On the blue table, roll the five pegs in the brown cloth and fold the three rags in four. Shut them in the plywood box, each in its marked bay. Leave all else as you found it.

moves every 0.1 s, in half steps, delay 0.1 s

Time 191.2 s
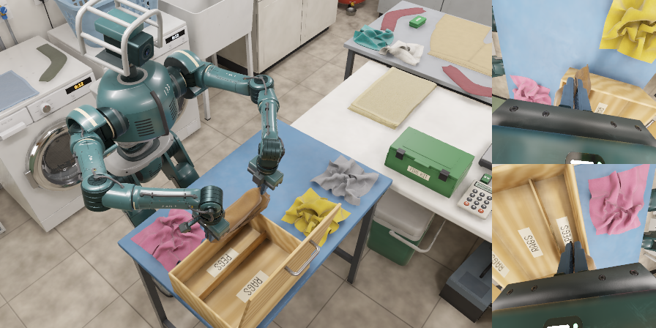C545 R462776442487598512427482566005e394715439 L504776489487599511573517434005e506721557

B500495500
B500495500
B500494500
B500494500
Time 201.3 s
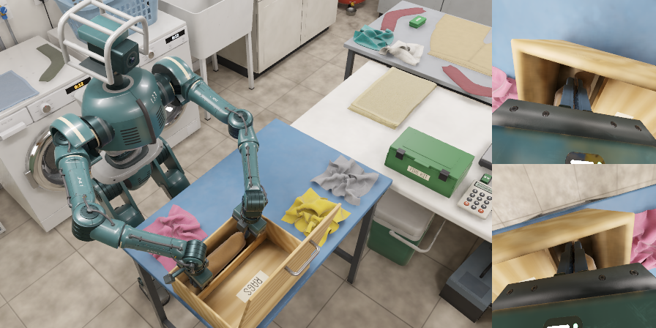C545 R448811423486598513427481566005e386733428 L490811469485598513573520435005e487740535

R506506496501498503500 L506508496
R506508494503500503500 L504508495501500503500
R506508496503500503500 L506508496503500503500
R506510496 L506508496503500503500
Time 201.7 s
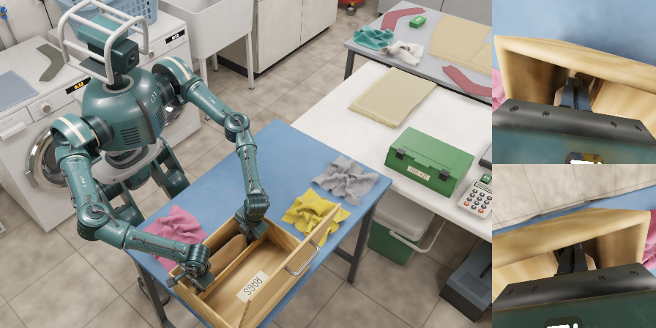C545 R449812422484598514427479565005e389734430 L491812468484598515573522435005e484742532

R503510497501500503500 L503510497
R503510499 L503512499501500503500
R503510499501500503500 L503512499
R501510498 L500512500
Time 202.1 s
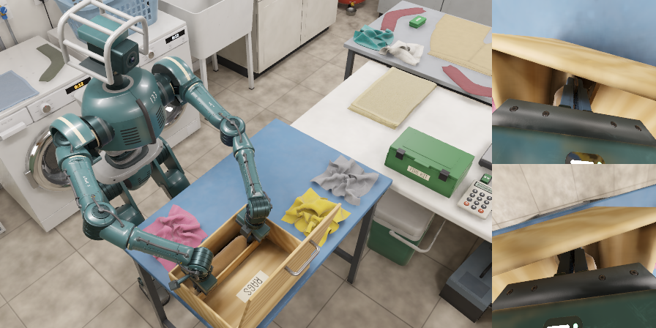C545 R450814421482597515428477565005e391736431 L492814468482597516572524435005e480743528

R498510499 L500510500
hold
hold
hold
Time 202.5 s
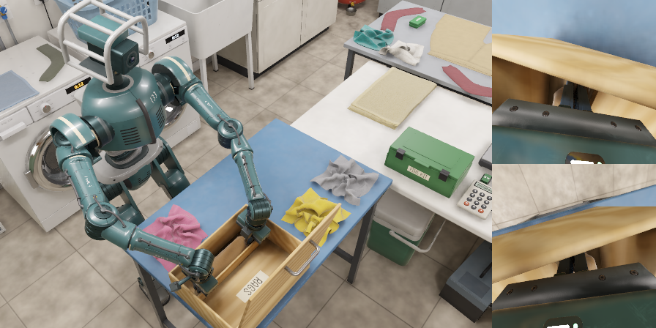C545 R450816421482597516428476565005e392737432 L492816467482597516572525435005e479744528

hold
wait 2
R500500500500500500509
R500500500500500500510 L499502502500500500510
R499500502502500501505 L497500503501500498506
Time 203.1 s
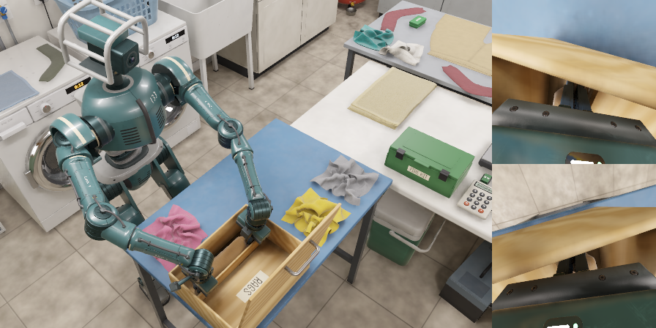C545 R450816421482597516428476565011e392737432 L492816467482597516572524435005e479744528

L497500503501500498508
R497500503500500500505 L497498501
R497498503500500500508 L497498501500500500505
L497496501
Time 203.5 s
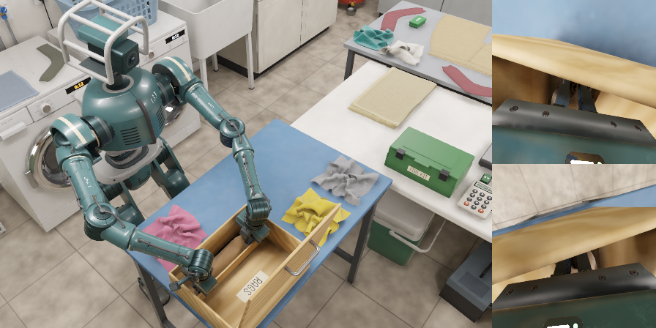C545 R450816422482597516428476565016e391737431 L491816468483597516573524435019e480744529

R500496500500500500503 L499496502500500500503
R500492500 L500492500
R501484498 L500484500
R500466500499500497500 L501466498498500499500
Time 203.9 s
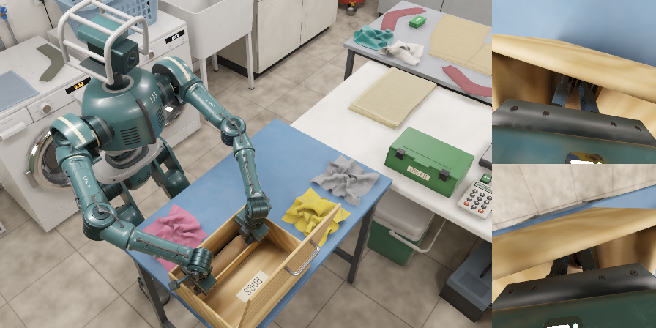C545 R449815422482597516428476565022e391737431 L491814468483597516573524435022e481744530

R502448501498500495503e481464487 L503450499497500497503
R502436501496500494500e479456487 L500438500496500494500e531458521
R497436501496500494500e477458486 L497436501496500494500
R495436502496500494500 L497436503494500494500
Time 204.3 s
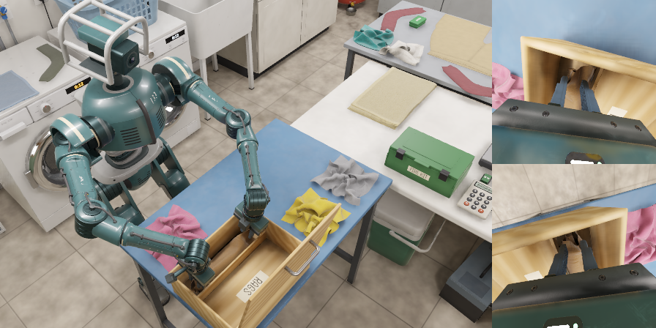C545 R450804422485598514427480565025e388731429 L491804468486598514573520435025e486738533

R494438504494500494504 L494436504494500494504
R496436507494500494500 L494434504494500494500
R494438506494500494500 L494436504496500494500
R495448502495500496500 L496448505495500496500
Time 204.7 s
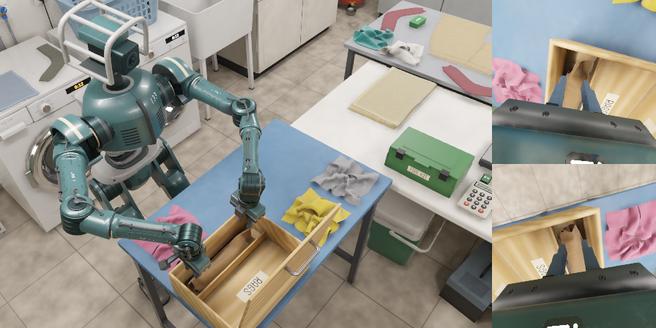C545 R449791423490599509426486566029e382723426 L490790469490599510574514434029e491730538

R497460503497500497500 L495460502497500497500
R497476501 L497478501e502482505
R497492501 L497494501500500500500e501490503
L500500500e500494500
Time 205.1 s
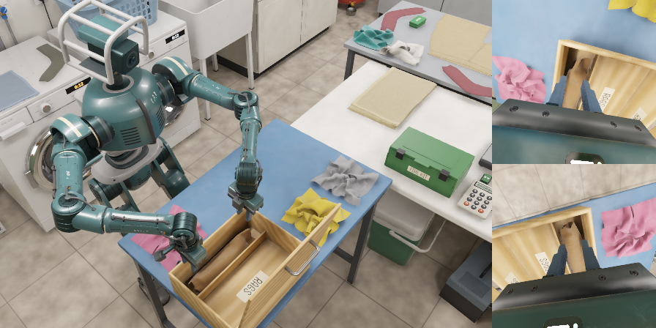C545 R448783423492599507426489566029e378719425 L489783469493599508574511434029e493725540

hold
hold
hold
hold
